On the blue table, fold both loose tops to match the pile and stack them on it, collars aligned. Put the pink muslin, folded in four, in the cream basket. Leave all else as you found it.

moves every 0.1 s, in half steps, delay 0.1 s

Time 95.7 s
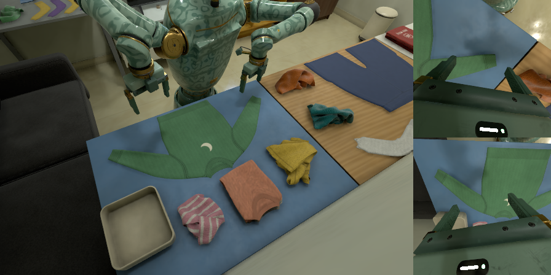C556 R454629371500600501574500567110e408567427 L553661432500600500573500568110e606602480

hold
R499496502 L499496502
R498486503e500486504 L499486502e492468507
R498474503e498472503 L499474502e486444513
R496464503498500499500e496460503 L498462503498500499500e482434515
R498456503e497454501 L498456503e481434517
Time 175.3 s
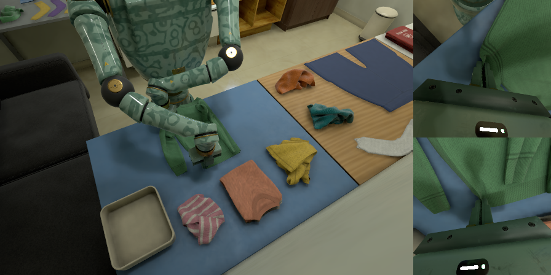C556 R500687342500600500592500539002e435607362 L457686391500600500595500470005e522612414

R501506503
L503504499
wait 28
R502502501500500500500 L504500500500498500500
R502500501498500499500 L506494501
R500496500 L508482502500494500500
R500490500497498498500 L509470505498490499500
R500486500496498500500 L511464509499486502500
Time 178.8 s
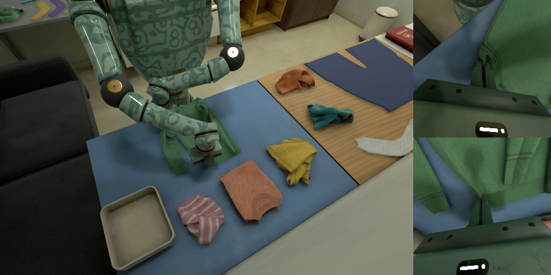C556 R500686342500600499592500540002e434606361 L458684391500600500596500473005e524610413

R502484501493498501500 L517462511501484503500
R504484500494498503500 L525464512502482505500
R506486501493498505500 L528466516502480508500
R505488503492498507500 L530472516501478510500
R505490503492496507500 L531478517501476510500
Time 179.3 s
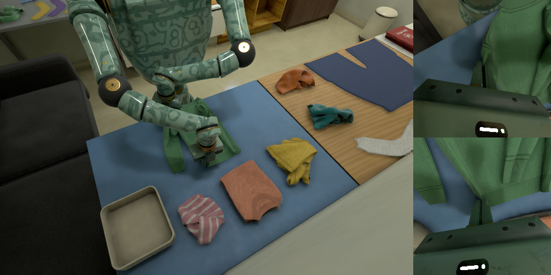C556 R501682342498600493591505541002e435604361 L463674394495600500599505489004e535606413

R505494503492496507500 L531484517501476510500
R505496503491496509500 L532488516502476513500
R507498504490498510500 L531492517500476516500
R507498504490498510500 L530496516498478515500
R506500506491500509500 L526504515497480517500
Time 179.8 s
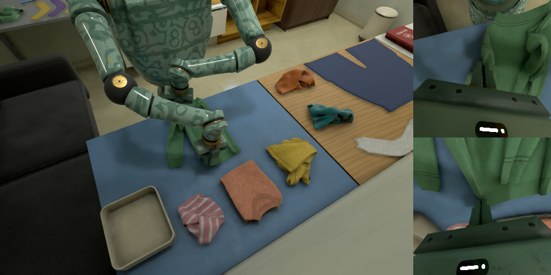C556 R502681343491598484589515543002e440603363 L472671398483599497598517511004e550607421

R504502505491500509500 L524510514497480519500
R505504503491500509500 L523514513497480519500
R507504504491500509500 L521518512497480519500
R507506504491502509500 L519522511496484520500
R504506505491502509500 L517526510494486519500
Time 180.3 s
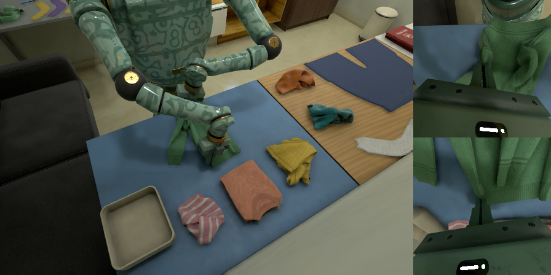C556 R504682344483596476588525541002e447604367 L478674402468594490590533527004e563614436

R504508505491502509500 L516530509495488518500
R503508504492502507500 L512528507494490515500
R502506501493502505500 L509522505496492511500
R502502501 L504514505498496508500
hold
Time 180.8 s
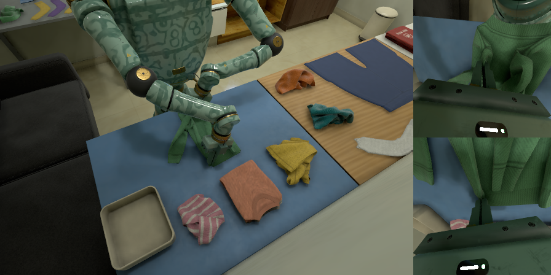C556 R505684345477593470586534537002e452605372 L482681404457589482582546533004e567618448

L500502500
hold
L500500500500498500500
hold
hold
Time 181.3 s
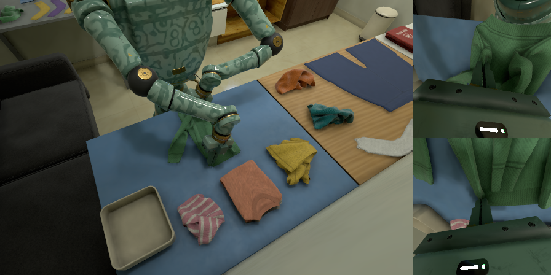C556 R505684345477593470586534537002e452605372 L482682404457588482582547534004e567619448

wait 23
R502500501500500500510
R505498503500500500512
R504496505
R504496505500500500506
R503496502
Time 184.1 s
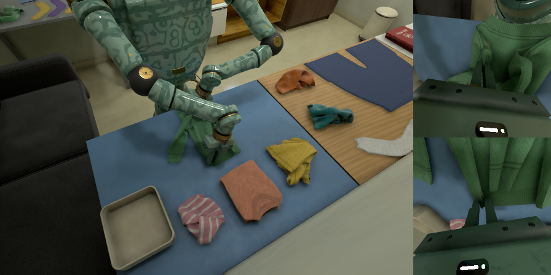C556 R506684345477593470586534537020e453604373 L482682404457588482582547534004e567619448

R505492503
R505484503502498497500
R505474503503498495504
R503466502503498495500
R503462504503498495500
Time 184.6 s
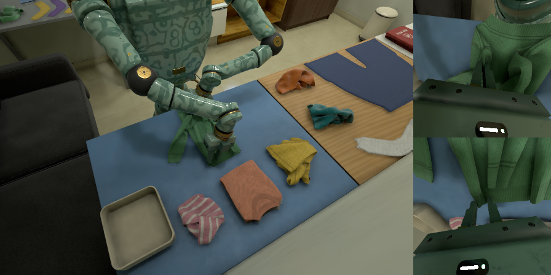C556 R507680346480593471587531539024e451602369 L482682404457588482582547534004e567619448

R501472503
hold
hold
hold
hold
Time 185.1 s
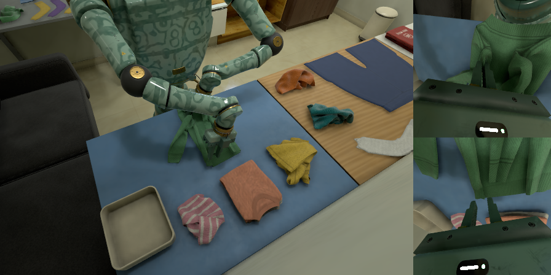C556 R508675346481594472587529540024e449601367 L482682404457588482582547534004e567619448

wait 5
R494496499501504498500
R485492498505506496500
R471486495508510493500
R457480495510516490500e445484458
R445480497513520489500
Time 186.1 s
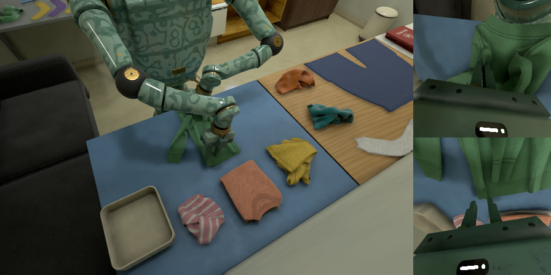C556 R503673345484596477590524536024e441599362 L482682404457588482582547534004e567619448

R439484498516522488503
R436490501516522488500
R435496503513520489500
R434502504510516490500
R433504506509516491500
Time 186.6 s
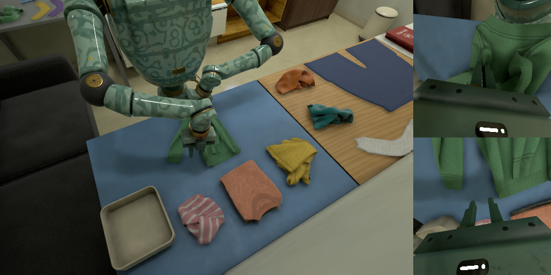C556 R487670345491599491597510520027e420598353 L482682404457588482582547534004e567619448

R432506511508516493500
R434508512507516492500
R440512513507514492500
R448512512507512492500
R462512511505508496500
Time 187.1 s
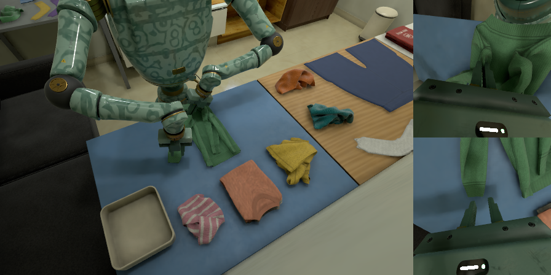C556 R470673348498600498600502507027e400599353 L482682404457588482582547534004e567619448

R478508506503504499500
R491504504503502499500
R496500503
hold
hold
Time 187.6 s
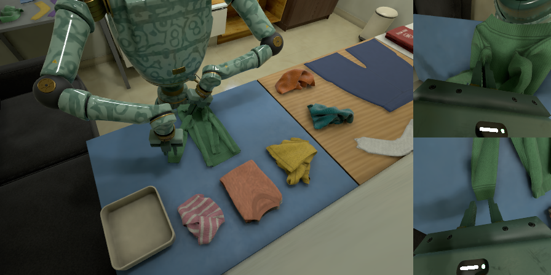C556 R466674349500600500600500504027e396599353 L482682404457588482582547534004e567619448

hold
hold
hold
hold
R500500500
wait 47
R499506502
R497514501499498502500
R497524501499496502500
R497530501500496500500
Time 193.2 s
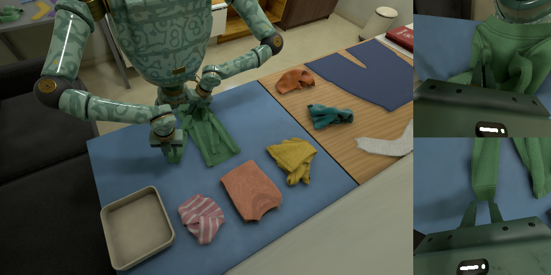C556 R466676349500600500600500505027e397601354 L482682404457588482582547534004e567619448

R496534503500494500500
R496532503
R499526502498496499500
R499518502
R498508499500498500500
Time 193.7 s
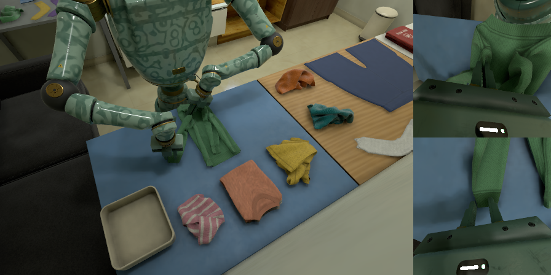C556 R465684349500600500600500509027e397605355 L482682404457588482582547534004e567619448

hold
hold
hold
R499500502
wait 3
R500502500
R500504500
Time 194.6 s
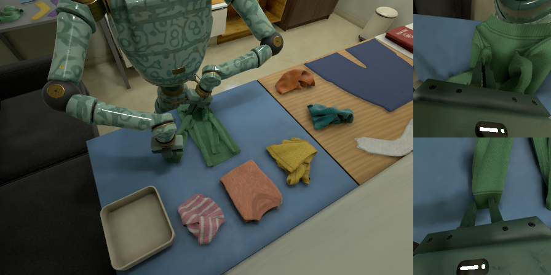C556 R465685349500600500600500509027e397605356 L482682404457588482582547534004e567619448

R502504501
R499504502
R499506502
R500506500500500500494
R500504500
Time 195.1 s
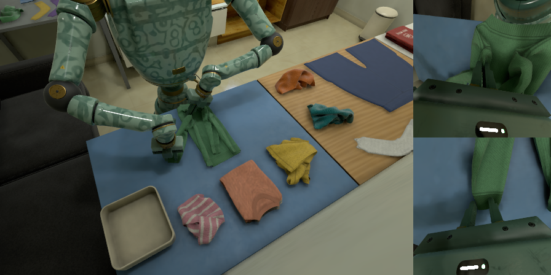C556 R465687350500600500600500509021e398606356 L482682404457588482582547534004e567619448

hold
R498506499
R498504499499500502496
hold
R497504501499500502494
hold
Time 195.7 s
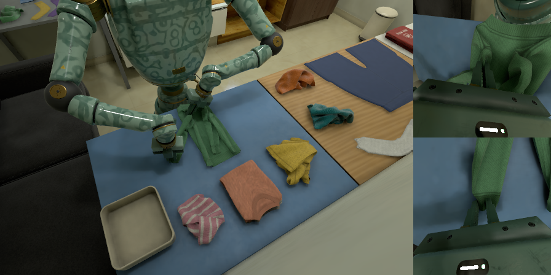C556 R465687350500600500600500509012e398606356 L482682404457588482582547534004e567619448

hold
hold
R497506501500500500497
hold
R496504500501500503495
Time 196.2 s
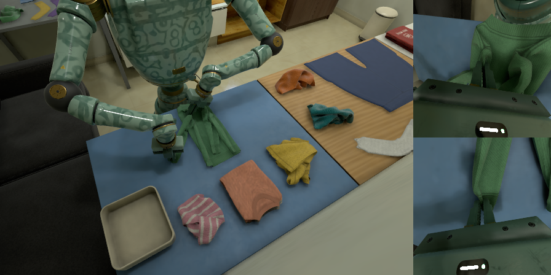C556 R465687350500600499600500509008e398606356 L482682404457588482582547534004e567619448

R496504500501500503500
hold
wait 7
R498500499 L499498502
R502492497 L497494501
R509476496500498500500 L497490501500502500500
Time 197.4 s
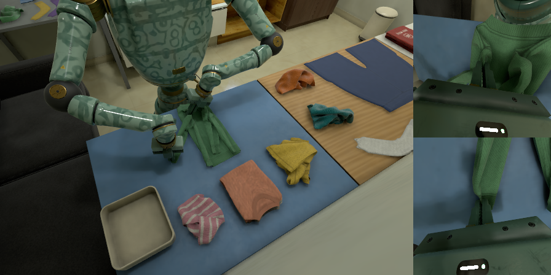C556 R465686349499600500600501509004e398606356 L482682404457588482582547534004e567619448

R516462495500496500500 L496486503
R522456494500494500500 L498484503
R529454493498492499500 L498484503
R537456495498490499500 L499486502
R542460498496488500500 L499488502
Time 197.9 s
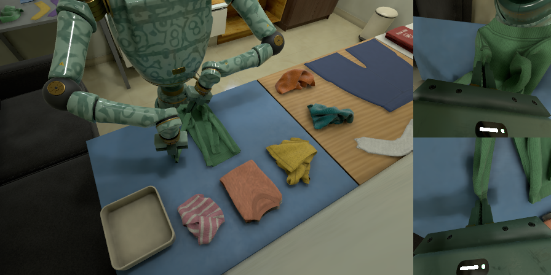C556 R472675348500600499599500515004e402601353 L481678404457588482582547533004e568617447

R550462500496488500500 L499488502
R554468502494488499500 L499488502
R554474505494486499500 L499490502
R553480507495484502500 L500492500
R554484509494484503500 L500494500
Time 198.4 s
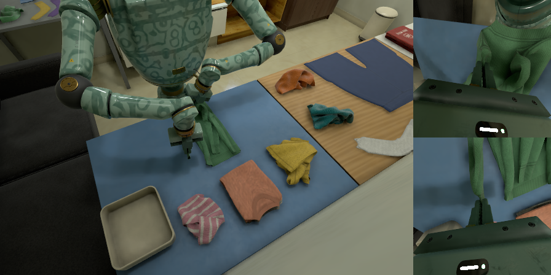C556 R486668348500600494596501527004e415598352 L481675404457588482582547533004e568616447

R555488512494482503500 L500496500
R555490512493482505500
R557490513493482505500 L499498502
R556494515491482504500 L499498502
R554498518490484506500
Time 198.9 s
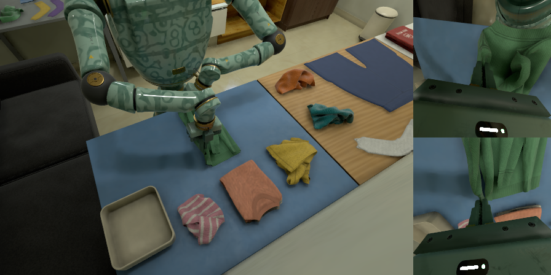C556 R501665351497599488590508542004e431596356 L481675404457588482582547533004e568616447

R552506517487486507500 L498502499
R552516517486488508500 L498506499
R548524517486490508500 L497510501
R544528515487490507500 L497512501
R538534514487492507500 L496514500
